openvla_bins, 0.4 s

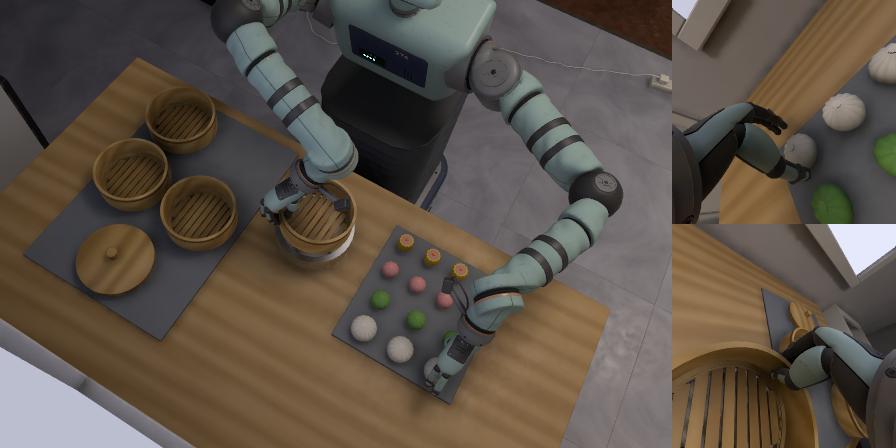R -109 -10 1128, -8 45 89, -95 22 -20, 0, tips 13 32 104, 18 43 105, 4 42 105. L 193 265 1078, -7 44 89, 50 -76 42, 62, tips 13 -2 105, 18 -76 106, 4 -77 105. Base. Camera 1916, 7 -44 -89

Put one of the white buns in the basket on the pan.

127 135 142 126 122 124 1 128 128 128 128 128 128 128 128 128 127 136 145 128 128 128 197 128 128 128 128 128 128 128 128 128 128 128 128
